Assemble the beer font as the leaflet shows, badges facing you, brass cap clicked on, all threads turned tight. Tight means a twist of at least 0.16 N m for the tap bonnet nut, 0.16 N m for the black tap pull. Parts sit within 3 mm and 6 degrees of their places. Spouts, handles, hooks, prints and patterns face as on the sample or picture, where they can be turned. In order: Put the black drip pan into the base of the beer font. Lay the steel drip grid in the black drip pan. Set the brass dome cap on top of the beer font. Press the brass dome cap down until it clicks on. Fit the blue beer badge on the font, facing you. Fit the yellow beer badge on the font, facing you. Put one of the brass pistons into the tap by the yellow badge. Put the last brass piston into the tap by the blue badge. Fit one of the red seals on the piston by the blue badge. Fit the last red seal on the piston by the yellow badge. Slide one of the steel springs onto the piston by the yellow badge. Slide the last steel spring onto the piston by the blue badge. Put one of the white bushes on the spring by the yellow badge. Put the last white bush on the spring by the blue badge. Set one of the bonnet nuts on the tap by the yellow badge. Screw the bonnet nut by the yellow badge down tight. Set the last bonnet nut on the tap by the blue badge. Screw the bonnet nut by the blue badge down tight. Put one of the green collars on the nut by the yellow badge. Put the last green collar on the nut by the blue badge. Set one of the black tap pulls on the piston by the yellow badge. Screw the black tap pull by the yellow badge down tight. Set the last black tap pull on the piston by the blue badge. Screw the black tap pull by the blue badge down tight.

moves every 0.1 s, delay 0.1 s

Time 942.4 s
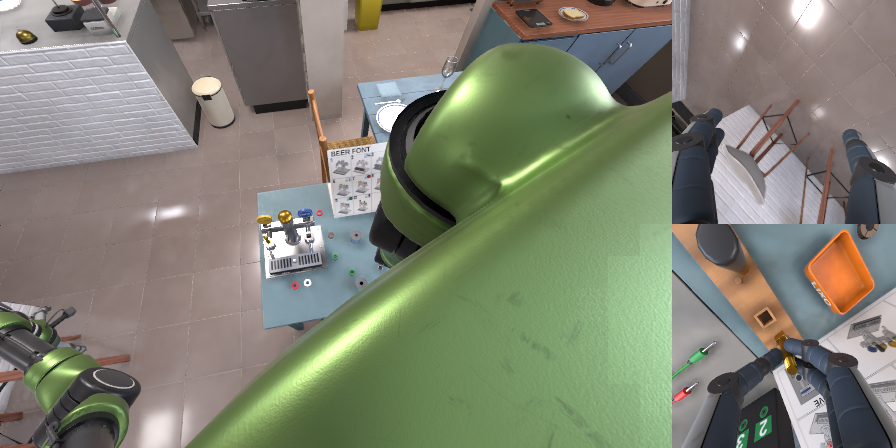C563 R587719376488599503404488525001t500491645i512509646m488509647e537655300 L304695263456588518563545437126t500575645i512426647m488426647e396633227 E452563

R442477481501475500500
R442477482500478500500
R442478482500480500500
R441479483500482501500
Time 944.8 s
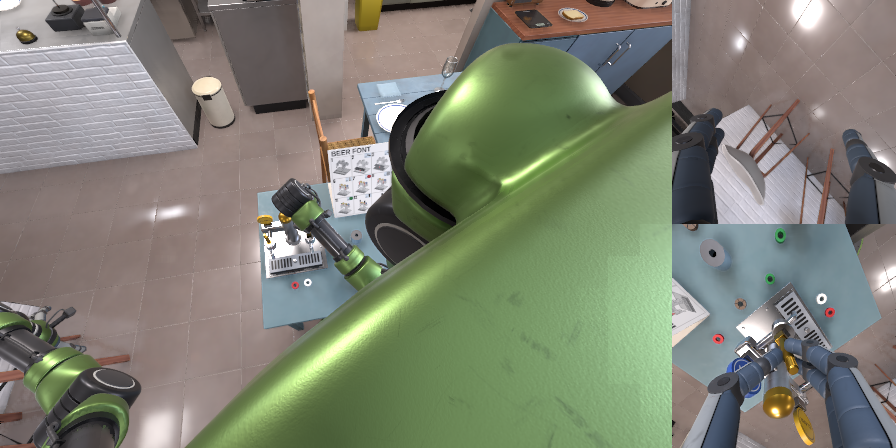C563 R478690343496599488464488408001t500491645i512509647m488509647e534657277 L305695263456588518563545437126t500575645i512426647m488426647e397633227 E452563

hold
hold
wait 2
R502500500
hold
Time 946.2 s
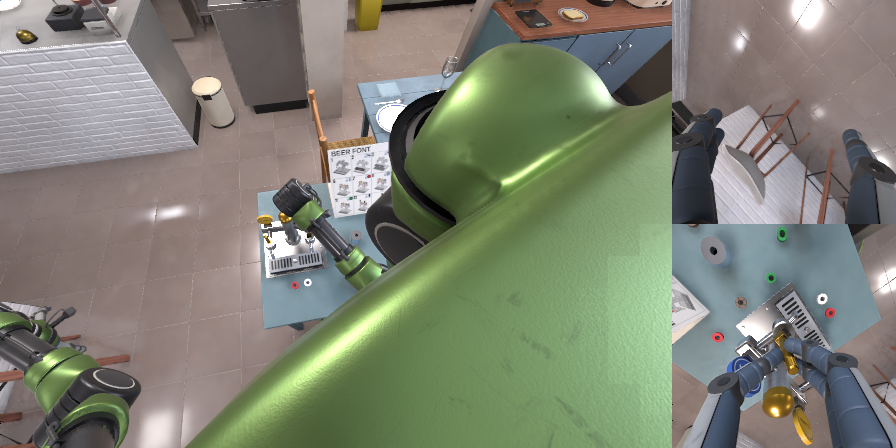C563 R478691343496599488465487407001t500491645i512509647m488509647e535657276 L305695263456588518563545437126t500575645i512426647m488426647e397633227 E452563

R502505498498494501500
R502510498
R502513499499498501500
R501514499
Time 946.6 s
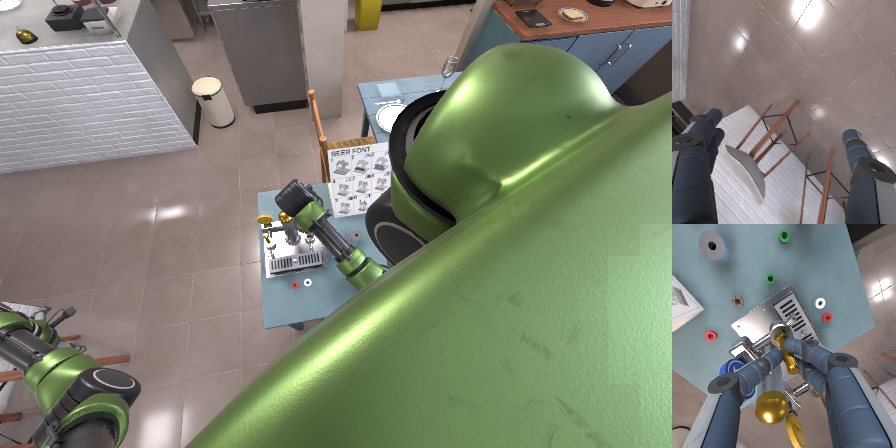C563 R478693342496599486471485405001t500491645i512509647m488509647e536657275 L305695263456588518563545437126t500575645i512426647m488426647e397633227 E452563

R501513499
hold
R501504500
hold
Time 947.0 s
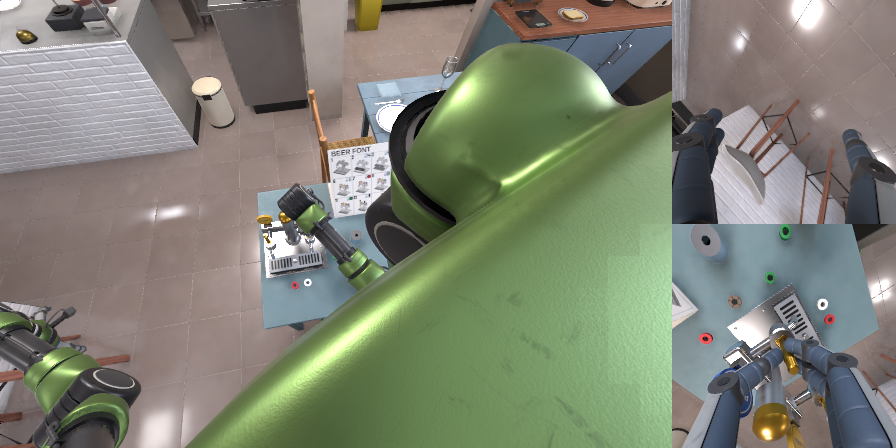C563 R478697342495599485472484405001t500491645i512509646m488509647e536657275 L305695263456588518563545437126t500575645i512426647m488426647e397633227 E452563

hold
R501501499
hold
R501500499t500500499i500500499m500500498
Rt500494500i500505500m500505499
Rt500490501i500509501m500509500
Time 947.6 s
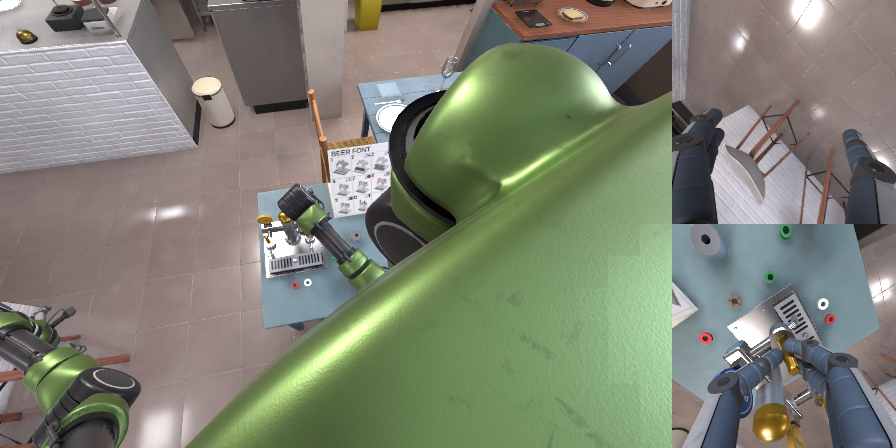C563 R478697342495599485472484405005t500488645i512511646m488511646e536657275 L305695263456588518563545437126t500575645i512426647m488426647e397633227 E452563

Rt500490501i500509501m500509501
Rt500494500i500506500
Rm500502500
hold
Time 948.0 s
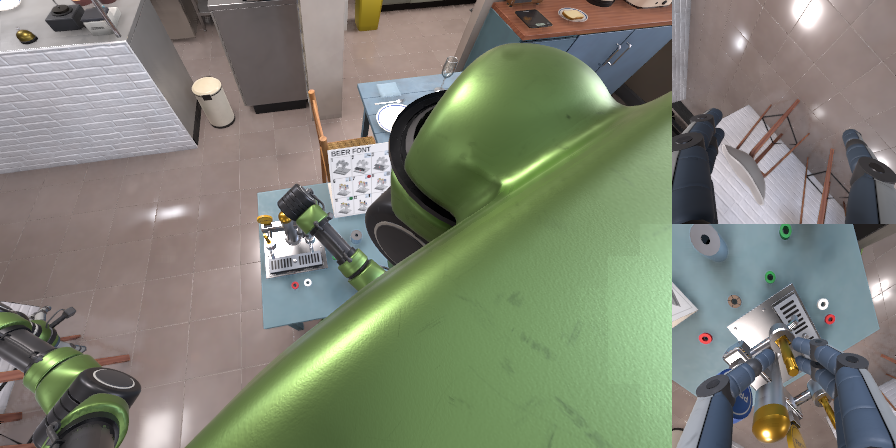C563 R478697342495599485472484405020t500481645i512518646m488518647e536657275 L305695263456588518563545437126t500575645i512426647m488426647e397633227 E452563

R501498500
R501494500
R501488500
R501478500
R501470499
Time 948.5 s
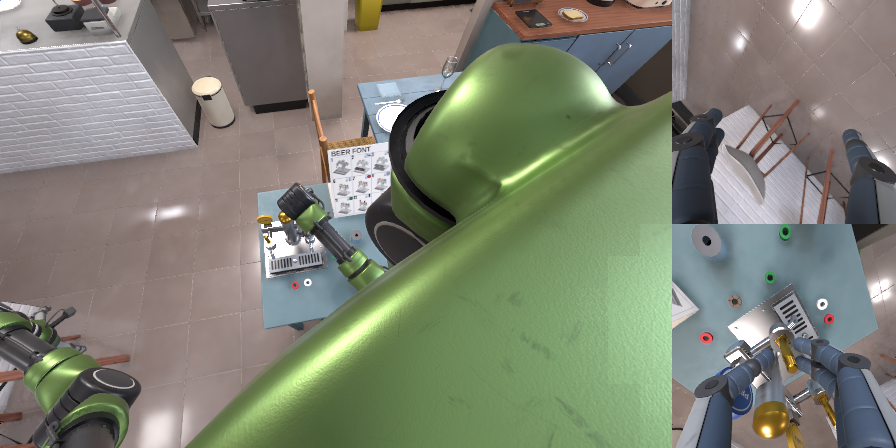C563 R478695342495599485472484405020t500481645i512518646m488518647e536657275 L305695263456588518563545437126t500575645i512426647m488426647e397633227 E452563

R501465499
R501465499
R501470500
R501477500
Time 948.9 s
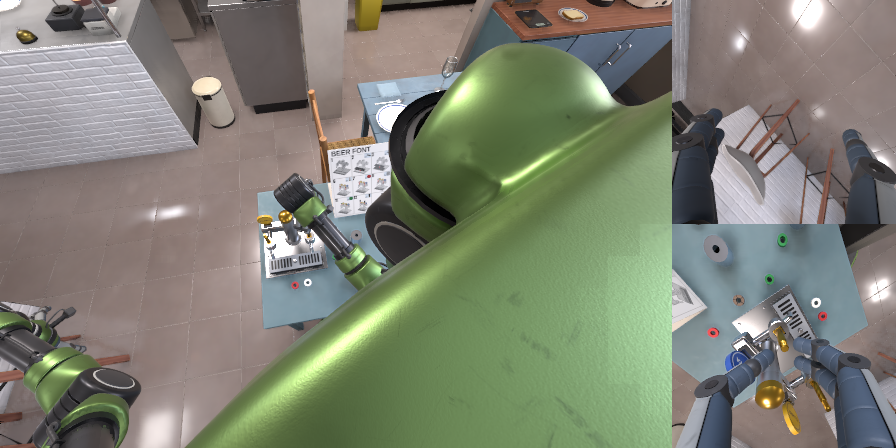C563 R478683342495599485472485405020t500481645i512518646m488518647e533657278 L305695263456588518563545437126t500575645i512426647m488426647e397633227 E452563

R501487500
hold
hold
hold
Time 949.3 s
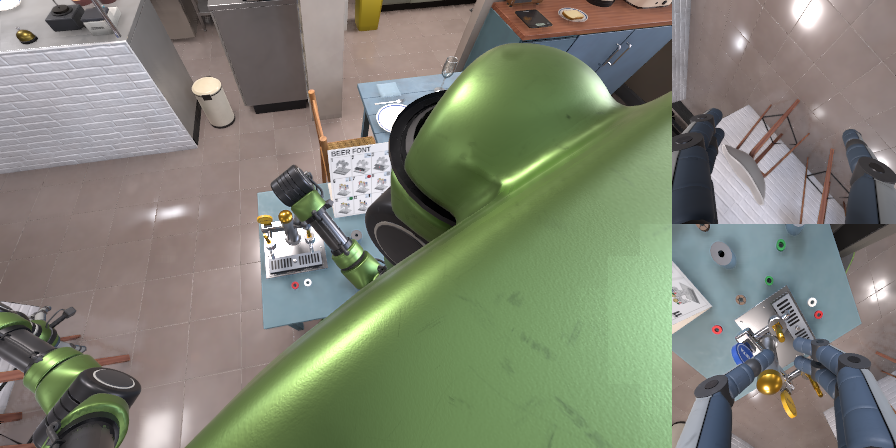C563 R478679342495599485472484405020t500481645i512518646m488518647e532657279 L305695263456588518563545437126t500575645i512426647m488426647e397633227 E452563

hold
Rt500492503i500508503m500508503
Rt500475506i500525505m500526505
Rt500460504i500541503m500544503
Rt500455497i500542498m500546497
Rt500467494i500533495m500533494
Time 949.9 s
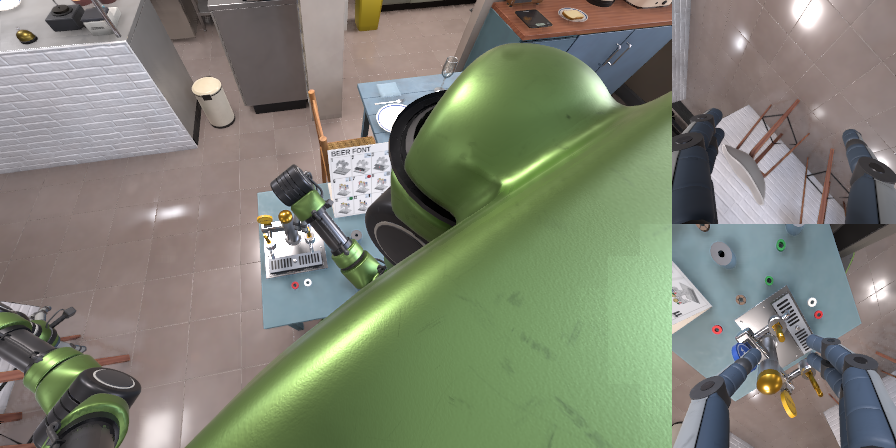C563 R478679342495599485472484405096t500443650i512555651m488557651e532657279 L305695263456588518563545437126t500575645i512426647m488426647e397633227 E452563

hold
Rt500493498
hold
R501499501t500504500i500497499m500496500
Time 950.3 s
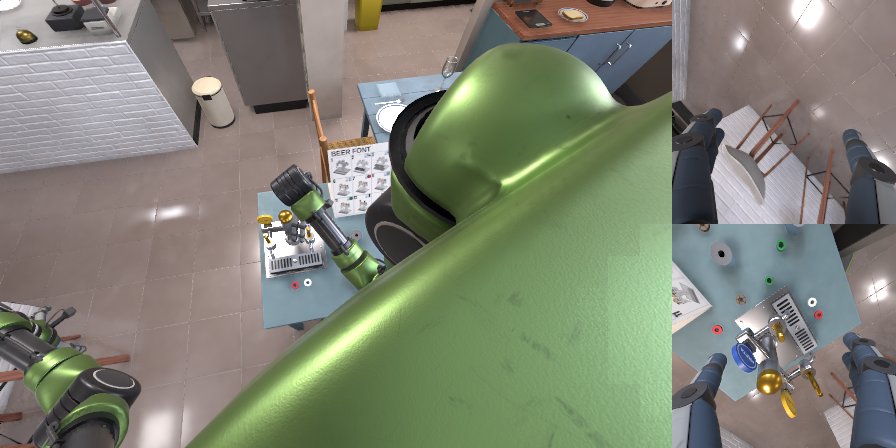C563 R478679342495599485472484405126t500425645i512573647m488574646e532657279 L305695263456588518563545437126t500575645i512426647m488426647e397633227 E452563

R501499507501504500500t500512500i500489500m500487500
R500499517501511500500t500512500i500489500
R499504533502522499500t500511500i500489500m500489500
R499510547502531499500t500511500i500489500m500489500
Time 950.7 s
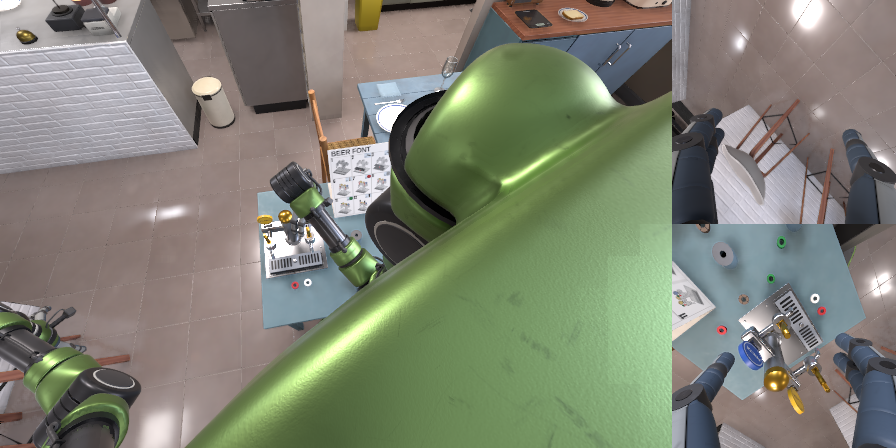C563 R477679350493599488456486411103t500440646i512559647m488559647e528657283 L305695263456588519563545437126t500575645i512426647m488426647e397633227 E452563

R501519557502537498500t500511500i500489500m500488500
R504526559502539498500t500511500i500489500m500488500
R508533558502540498500t500511498i500489498m500488496
R512537555502540498500t500511494i500489494m500488492
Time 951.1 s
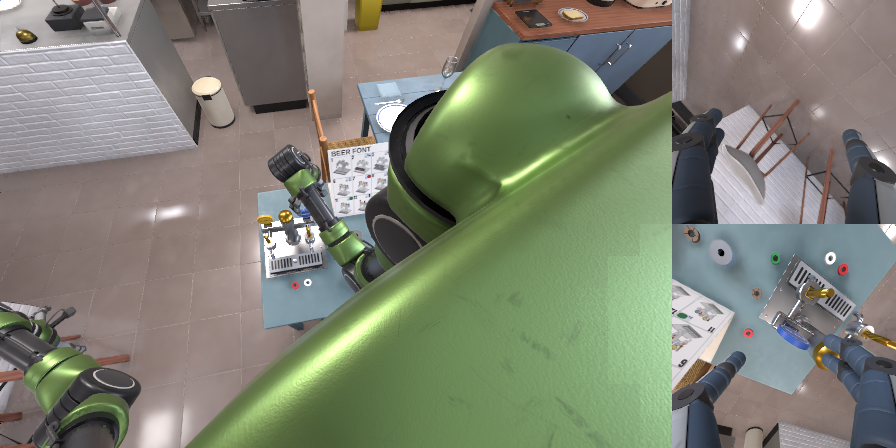C563 R478687368491599492424488436078t500452645i512547647m488546646e519656295 L305695263456588518563545437126t500575645i512426647m488426647e397633227 E452563

R514543550502540497500t500512488i500488488m500487485
R515547544502540497500t500513486i500487486m500488488
R514554535502541497500t500511489i500489489m500489492
R512559526501542497500t500510494i500491494m500497497
